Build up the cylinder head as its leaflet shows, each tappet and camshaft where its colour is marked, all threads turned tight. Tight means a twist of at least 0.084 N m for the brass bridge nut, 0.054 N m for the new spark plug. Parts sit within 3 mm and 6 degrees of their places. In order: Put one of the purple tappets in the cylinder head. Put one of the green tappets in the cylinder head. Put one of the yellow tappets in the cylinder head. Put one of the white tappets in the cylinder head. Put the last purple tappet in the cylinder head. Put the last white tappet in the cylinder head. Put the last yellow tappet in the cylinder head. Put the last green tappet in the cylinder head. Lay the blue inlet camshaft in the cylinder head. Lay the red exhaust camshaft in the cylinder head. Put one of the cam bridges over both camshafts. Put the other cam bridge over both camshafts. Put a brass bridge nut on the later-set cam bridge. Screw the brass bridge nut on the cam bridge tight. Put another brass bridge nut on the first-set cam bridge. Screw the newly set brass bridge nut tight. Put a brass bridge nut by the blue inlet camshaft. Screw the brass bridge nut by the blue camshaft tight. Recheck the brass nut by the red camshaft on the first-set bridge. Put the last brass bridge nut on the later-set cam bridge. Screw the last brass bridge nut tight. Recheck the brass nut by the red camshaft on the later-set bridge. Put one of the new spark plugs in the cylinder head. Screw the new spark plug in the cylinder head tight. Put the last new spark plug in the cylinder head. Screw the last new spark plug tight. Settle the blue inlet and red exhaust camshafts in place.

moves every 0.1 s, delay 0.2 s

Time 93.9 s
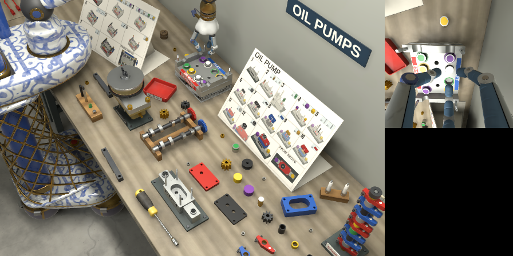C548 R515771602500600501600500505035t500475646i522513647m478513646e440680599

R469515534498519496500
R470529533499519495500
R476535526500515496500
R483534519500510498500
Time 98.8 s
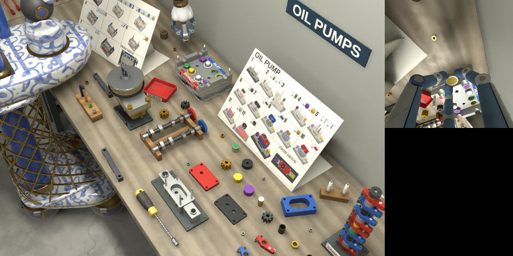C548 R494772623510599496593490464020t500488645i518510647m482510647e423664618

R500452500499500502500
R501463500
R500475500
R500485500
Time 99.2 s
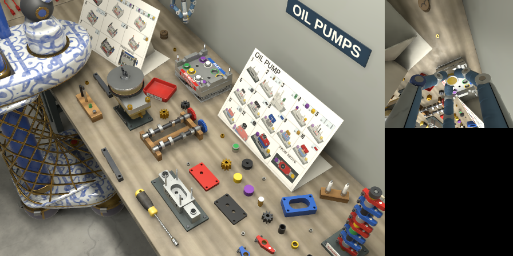C548 R494749623508600495593491464020t500488646i518510647m482510647e415655615

R500493500
hold
R500499500
hold
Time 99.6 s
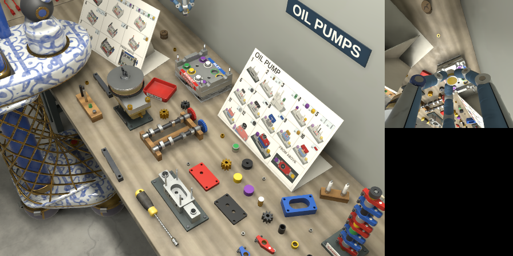C548 R494743623508600495593491464020t500488646i518510647m482510647e413653614

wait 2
B496497500
B488492500
B479486500
B472481500
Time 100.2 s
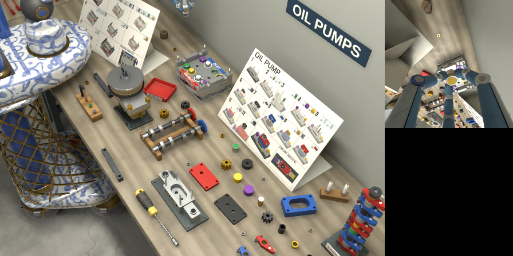C548 R494744623508600495593491464020t500488646i518510647m482510647e413653613

B467477500
B462474499
B460473499
B459472500
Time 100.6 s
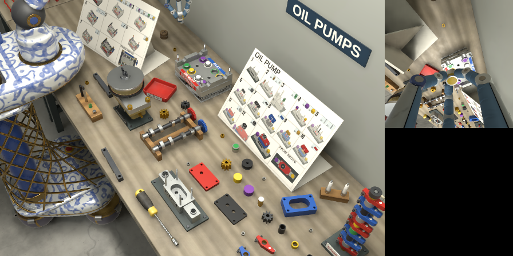C548 R489743610508600495593491464020t500488646i518510647m482510647e408653600

B460473500
B463475499
B468478499
B474482500
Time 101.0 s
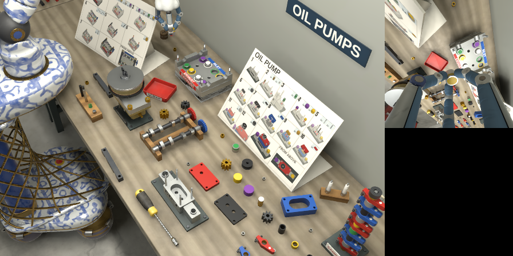C548 R481743589508600495593491464020t500488646i518510647m482510647e400653580

B481487500
B489492500
B496496500
B500490500
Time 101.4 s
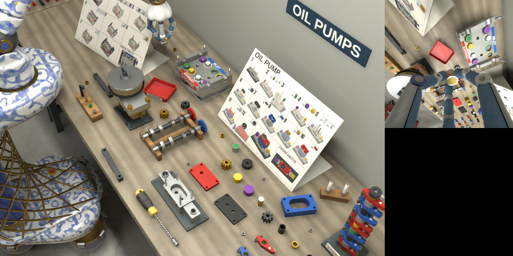C548 R475743575508600495593491464020t500488646i518510647m482510647e395653566

B500478500
R501500497500500500500 B500466500
B500458500
B500455500
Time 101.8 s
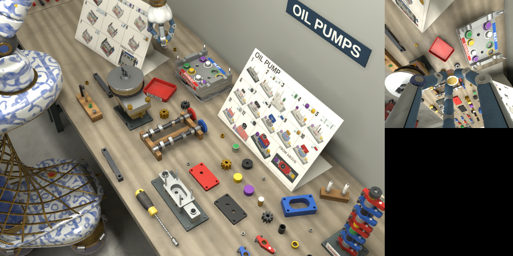C548 R477743571508600495593491464020t500488646i518510647m482510647e397653561

B500456500
B500460500
B500469500
B500480500
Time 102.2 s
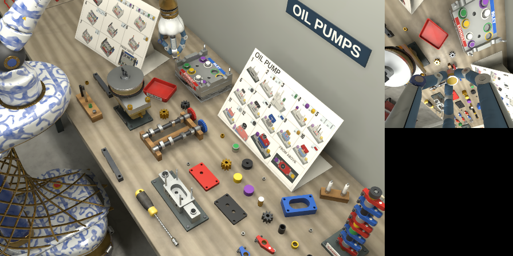C548 R488743554508600495593491464020t500488646i518510647m482510647e407653545

B500491500
B504491500
B511480500
B518466500
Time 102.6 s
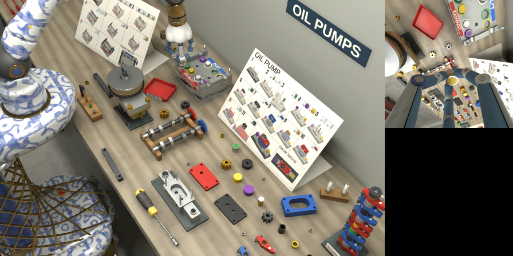C548 R494743546508600495593491464020t500488646i518510647m482510647e413653537

B523456500
B525452501
B525453501
B523457500
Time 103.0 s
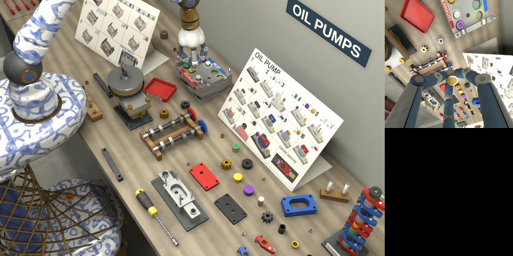C548 R507743539508600495593491464020t500488646i518510647m482510647e426653530

B519465500
B512477500
B505491500
hold
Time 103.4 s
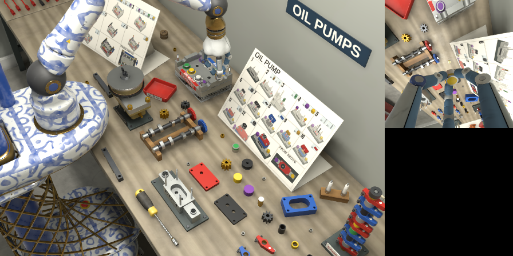C548 R526744529508600495593491464020t500488646i518510647m482510647e445653520

R499499501
hold
hold
hold
